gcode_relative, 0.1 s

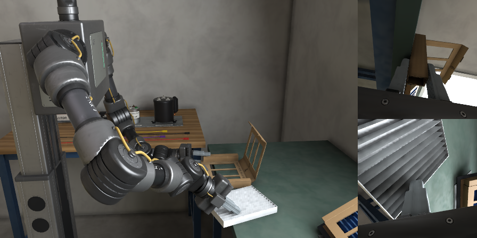R 552 -290 37, 73 8 -68, 67 7 74, 0. L 529 122 15, 97 -24 0, -1 -1 100, 29. Base. Camera 339 -1095 602, 5 95 -31, 100 -6 -2

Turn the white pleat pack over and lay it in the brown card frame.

T1 G91 G1 X-5.1 Y-0.5 Z8.4 A0.4 B-1.6 C-0.1 S0.0
T2 G91 G1 X0.0 Y0.0 Z0.0 A0.0 B0.0 C0.0 S0.0
